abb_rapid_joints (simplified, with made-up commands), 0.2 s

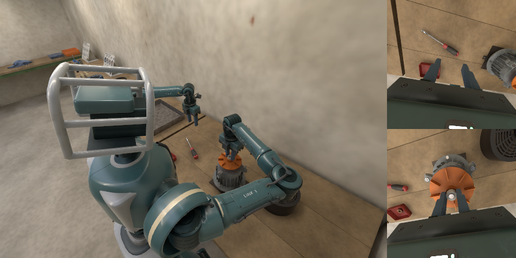R joints 86 21 -83 96 -93 95 -106, 448 -40 220, 0 1 -100, 0 -100 -1, 24. L joints 103 54 -99 98 -82 90 -137, 477 276 257, 1 -1 -100, 0 -100 1, 50. Torso joints 442. Base. Camera -29 -423 869, 46 64 -61, 76 -64 -10
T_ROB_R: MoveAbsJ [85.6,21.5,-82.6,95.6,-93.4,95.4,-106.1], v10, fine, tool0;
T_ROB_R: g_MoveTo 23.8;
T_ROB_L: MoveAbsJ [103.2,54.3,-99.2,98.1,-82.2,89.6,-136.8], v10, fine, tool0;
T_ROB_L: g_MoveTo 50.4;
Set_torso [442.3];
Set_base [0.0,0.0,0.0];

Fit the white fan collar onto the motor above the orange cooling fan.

T_ROB_R: MoveAbsJ [85.7,21.5,-82.4,95.6,-93.1,95.5,-106.1], v10, fine, tool0;
T_ROB_R: g_MoveTo 0.0;
T_ROB_L: MoveAbsJ [103.3,54.3,-99.2,98.2,-82.2,89.6,-136.7], v10, fine, tool0;
Set_base [-0.1,0.0,0.0];
